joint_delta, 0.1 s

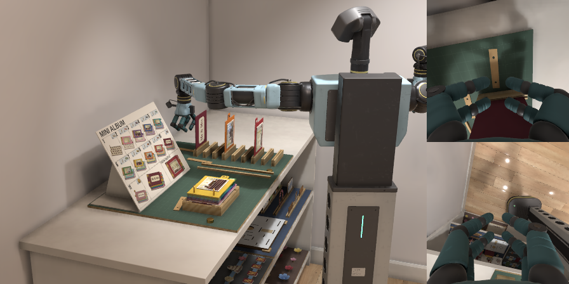R joints 140 82 -122 127 -74 101 45, 353 -313 1040, 0 0 -100, -100 0 0, 13, tips 19 -14 131, 19 14 131, -19 14 131, -19 -14 131. L joints 73 72 -71 49 -96 89 -54, 445 638 907, -1 0 -100, 87 -50 -1, 20, tips 19 18 108, 19 -19 109, -19 -18 109, -19 18 109. Torso joints 671. Base. Camera -1966 458 1669, 95 2 -32, 2 -100 0

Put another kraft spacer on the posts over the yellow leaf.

R500499500499500500500501i500500500m500500500r500500500 L445513495509532445535499t500500500i500500500m500500500r500500500 B500500500
